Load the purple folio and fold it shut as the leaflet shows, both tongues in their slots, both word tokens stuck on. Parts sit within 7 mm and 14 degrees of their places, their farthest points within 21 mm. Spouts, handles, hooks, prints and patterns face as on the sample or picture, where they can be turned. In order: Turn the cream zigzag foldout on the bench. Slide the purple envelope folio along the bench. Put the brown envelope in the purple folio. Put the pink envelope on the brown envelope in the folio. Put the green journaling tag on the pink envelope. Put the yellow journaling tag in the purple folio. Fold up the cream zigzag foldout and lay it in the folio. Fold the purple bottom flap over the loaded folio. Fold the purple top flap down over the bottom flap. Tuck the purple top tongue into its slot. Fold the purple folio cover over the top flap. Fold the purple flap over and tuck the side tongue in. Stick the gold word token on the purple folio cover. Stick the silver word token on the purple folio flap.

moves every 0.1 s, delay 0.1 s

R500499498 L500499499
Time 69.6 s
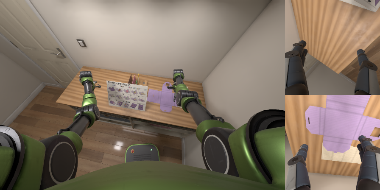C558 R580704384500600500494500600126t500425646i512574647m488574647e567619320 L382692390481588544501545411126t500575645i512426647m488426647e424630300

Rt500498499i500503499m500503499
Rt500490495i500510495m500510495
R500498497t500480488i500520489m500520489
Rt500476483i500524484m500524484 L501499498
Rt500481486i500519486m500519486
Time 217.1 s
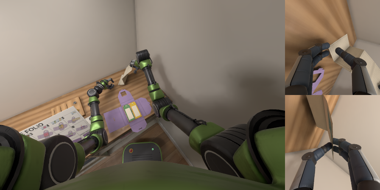C558 R483635415439555557436423505000t500492644i512505646m488505646e534627311 L428679398531568567528427562014t500516645i512485647m488485647e437649269

R535460509501504506500
R532468523501507504500
R527479530501509502500
R521487528500509501500t500510496m500490496
R513493518
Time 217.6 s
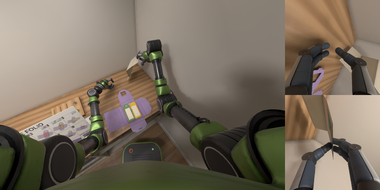C558 R497620423440550563442419509000t500492644i512505646m488505646e539621318 L428679398531568567528427562014t500516645i512485647m488485647e436649269

R506496507500503500500
hold
hold
hold
hold
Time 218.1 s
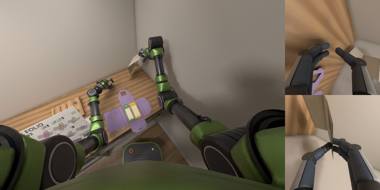C558 R499619426443550565442419512000t500492645i512505646m488505646e539620319 L428679398531568567528427562014t500516645i512485647m488485647e436649269

hold
hold
R500499499
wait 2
R501498499 L501497499
R501494499e500494501 L501493499e500494502
R501487499e500487501 L501487499e500487502
R501479499e500479501 L500479499e500479502
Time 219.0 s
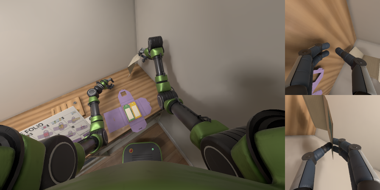C558 R499619426443550565442419512000t500492645i512505646m488505646e539620319 L428679398531568567528427562014t500516645i512485647m488485647e437649269

R501473499e500474501 L500473499e500475502
R501468498e499471503 L500467499e500474502
R501469498e499472502 L501469499e500474502
R501472499e500473502 L501472499e500474502
R501474499e500474501 L501474499e500474502
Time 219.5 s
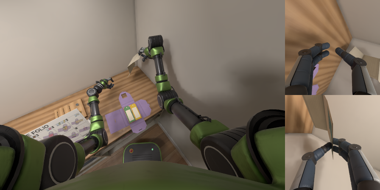C558 R499617426443550565442419511000t500492645i512505646m488505646e539618319 L428677398531568567528427562014t500516645i512485647m488485647e436648269

R501474499e500474501 L501474499e500474502
R501475499e500474500 L501475499e500474502
R501475498e500474500 L501474499e500474502
R501475498e500474500 L501474499e500474502
R500474498e500474501 L500474499e499474502
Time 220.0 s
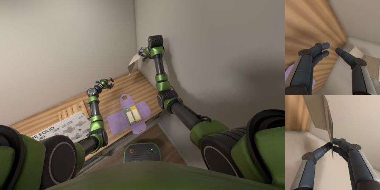C558 R499618426443550565442419511000t500492645i512505646m488505646e539618319 L428677398531568567528427562014t500516645i512485647m488485647e437648269

R500474499e500474501 L500475499e499474502
R500474499e500474501 L500474499e499474502
R501474499e500473501 L501473499e500474502
R501474499e500474501 L501474499e500474502
R501475499e500474500 L501475499e500474502
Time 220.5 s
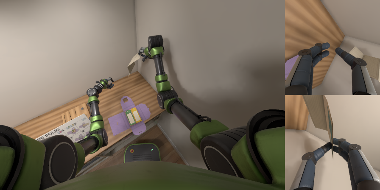C558 R499618426443550565442419511000t500492645i512505646m488505646e539618319 L428677398531568567528427562014t500516645i512485647m488485647e437648269

R501479499e500476499 L501479499e500474502
R501484498e500480499 L501484499e499478502
Le499486502
hold
L500498499
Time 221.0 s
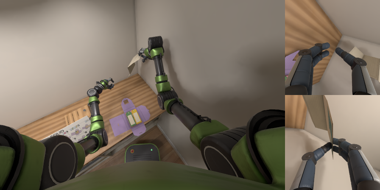C558 R499620426443550565442419512000t500492645i512505646m488505646e539620319 L428679398531568567528427562014t500516645i512485647m488485647e436649269

hold
hold
R501505487501498500500
R501514474502494500500
R502524457503490500500
R502529444503486501500
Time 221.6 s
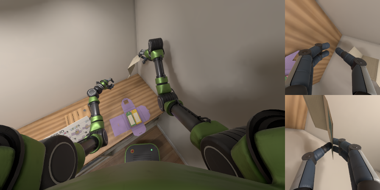C558 R499622423441550564442419510000t500492645i512505646m488505646e540623316 L428679398531568567528427562014t500516645i512485647m488485647e437649269

R502532436503482500500
R501532432502480500500
R501531432502479499500
R501531432501479499500
R502532432500479499500
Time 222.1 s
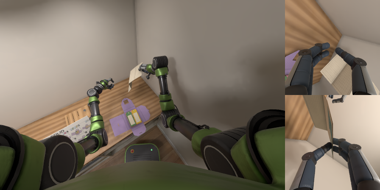C558 R499637393426548547442420489000t500492645i512505646m488505646e547643291 L428679399531568567528427562014t500516645i512485647m488485647e436649269

R502532432500479499500
R503532431499481498500
R504531432499482498500
R506530432498484498500
R507528435498485498500
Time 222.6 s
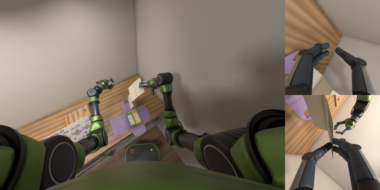C558 R500651363417550523445421473000t500492645i512505646m488505646e553652269 L428679399531568567528427562014t500516645i512485647m488485647e436649269

R506522447498488498500
R504515461499491499500
R503509477499495499500
R502505487i500492496m500490494
hold
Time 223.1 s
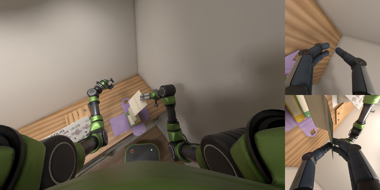C558 R502659344415552510448422467000t500492645i512505646m488505646e555654256 L428679399531568567528427562014t500516645i512485647m488485647e436649270

R500500497500499500500
hold
hold
hold
R500510499501500497500
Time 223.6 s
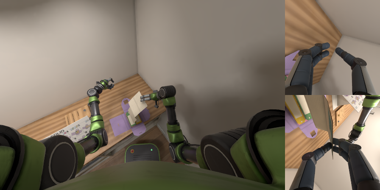C558 R502660343415552509448422466000t500492645i512505646m488505645e555654255 L428679399531568567528427562014t500516645i512485647m488485647e436649270

R498521498503500494500
R497531497504500492500
R496533497505500492500
R496534497504500492500
R496535496504500492500
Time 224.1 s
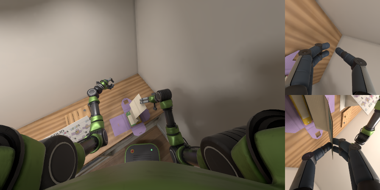C558 R500672343421560512440429463000t500492645i512505646m488505645e556654251 L428679399531568567528427562014t500516645i512485647m488485647e436649270

R495535496504500493500
R495535496503500494500 L501499499
R495535496503500495500
R495534496503500496500
R495535496502501496500
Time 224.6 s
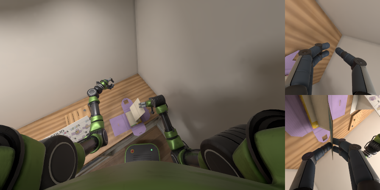C558 R498688342427567515434437459000t500492645i512505646m488505645e558654246 L428679399531568567528427562014t500516645i512485647m488485647e436649270

R495535496502501497500
R495535496502500497500
R495535496502500497500
R495535496502500496500m500491496
R496534497502500495500
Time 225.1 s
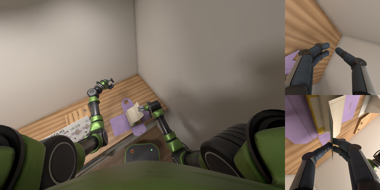C558 R496702341430569517431441458000t500492645i512505646m488505645e559654245 L428679399531568567528427562014t500516645i512485647m488485647e436649270

R497531497503500495500
R498527498503500495500
R498521498503500495500
R498516498503500495500
R499510498
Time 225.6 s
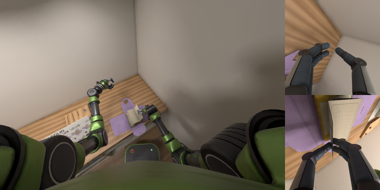C558 R495715340435574519427448456000t500492645i512505646m488505646e559654245 L428679399531568567528427562014t500516645i512485647m488485647e436649270

R500505499
R501502499
hold
hold
hold
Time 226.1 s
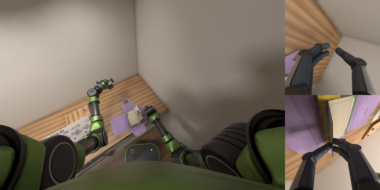C558 R494717340437575520426450455000t500492645i512505646m488505646e559654246 L428679399531568567528427562014t500516645i512485647m488485647e436649270

R499499496502501495500
R497498493505501490500
R493496491508500485500
R490495492509500482500
R488495493510500480500
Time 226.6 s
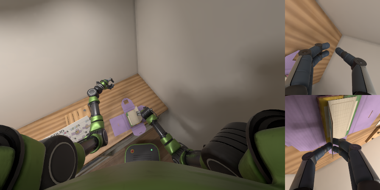C558 R493717338447581525420463453000t500492645i512505646m488505646e559654246 L428679399531568567528427562014t500516645i512485647m488485647e436649270

R487497493510500480500
R487498492511500480500
R487499492511500480500
R486500492510500480500
R487501493510500480500
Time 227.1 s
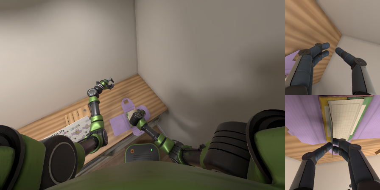C558 R488716335476588540414500450000t500492645i512505646m488505646e554654251 L428679399531568567528427562014t500516645i512485647m488485647e436649270

R487502493510500480500
R487503492510500480500
R487504492510500481500
R488505493510500480500
R488506493511500480500
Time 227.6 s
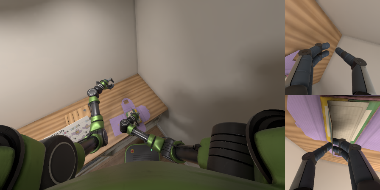C558 R482718332503584554419533452000t500492645i512505646m488505646e541652257 L428679399531568567528427562014t500516645i512485647m488485647e437649270

R489507493511500480500
R489507493510500481500
R490507494509500483500t500508497i500494498m500493497
R492506495506501490500t500503499i500498499m500497499
R494506497503502497500t500499500i500501500m500501500
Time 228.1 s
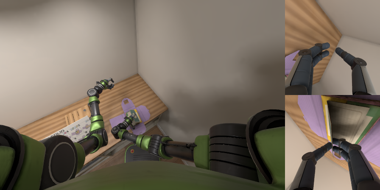C558 R478721330524572566431560459000t500492645i512506646m488506646e522646261 L429679399531568567528427562014t500516645i512485647m488485647e437649270

R494506498501503501500t500498500i500502500m500502500
R494507498500503504500t500500499i500500499m500499500
R495506497499502506500t500499500i500501500m500500499
R496505498497502509500t500494500i500507500m500506499
R498503498494501513500t500493500m500508499
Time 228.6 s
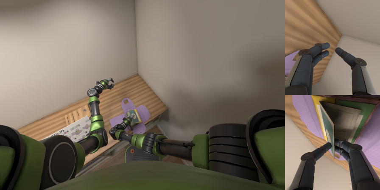C558 R475723330522573565426556462003t500489645i512508646m488509646e517644263 L429679399531568567528427562014t500516645i512485647m488485647e437649270

R500501499492501517500t500494500m500506500
R501499498491500519500t500496501i500506501m500506501
R500499498490500520500
R500499499490499520500
R500499499490499520500t500497500i500504500m500503500
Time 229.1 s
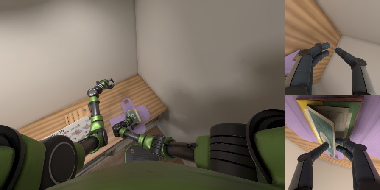C558 R474724329501585553414528457018t500482646i512516647m488517647e532650260 L428679399531568567528427562014t500516645i512485647m488485647e436649270

R501499499490500519500
R501500499490500519500
R502500500490500520500
R503500500491500520500
R504500500491500520500
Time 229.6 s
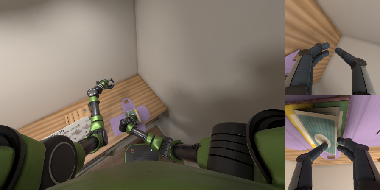C558 R474725329475588540411495455023t500479646i512519647m488519646e544653256 L428679399531568567528427562014t500516645i512485647m488485647e437649270

R504501500491500520500
R504503501490500520500
R504505501490500519500
R504506501492500516500
R504505501495500512500
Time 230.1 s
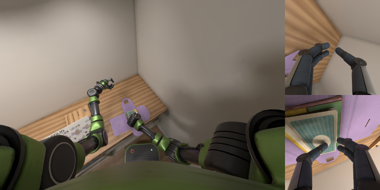C558 R474726329452583528416466457023t500479646i512519647m488519646e551653253 L428679399531568567528427562014t500516645i512485647m488485647e436649270

R503494500
R502480500499500503500
R501472499
R501473499
R501481499
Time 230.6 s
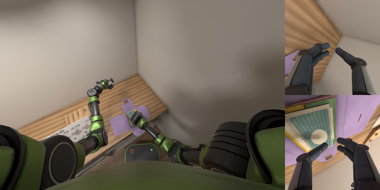C558 R475719329445580525419458459023t500479646i512519647m488519646e555654251 L428679399531568567528427562014t500516645i512485647m488485647e436649270

R500488499
hold
hold
hold
R509491501500505504500t500504500i500496500m500496500
R518483503499511509500t500505500i500495500m500495500
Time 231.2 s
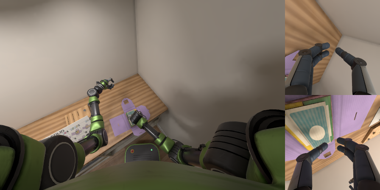C558 R475716329445580525419458459023t500479646i512519647m488519646e556654250 L428679399531568567528427562014t500516645i512485647m488485647e436649270

R529473504499517514500t500505500i500495500
R536468504498520517500t500504499i500497499m500497499
R541463503498522518500t500501500i500499500m500499500
R542461502498523519500
R542459501499523519500
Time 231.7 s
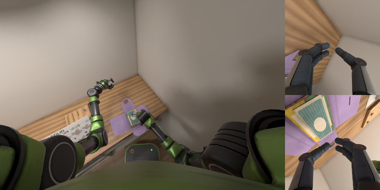C558 R488703332437567539423439482012t500485645i512514646m488514646e565653238 L428679399531568567528427562014t500516645i512485647m488485647e436649270

R540460500499523518500
R534465500500519514500
R526473499500515511500
R516484499
R507492500500504503500
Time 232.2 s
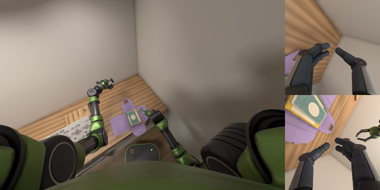C558 R503688333438554557437423504013t500485646i512515647m488514646e570650226 L428679399531568567528427562014t500516645i512485647m488485647e436649270

hold
hold
hold
hold
R501504498e500504500 L500503499e500504500
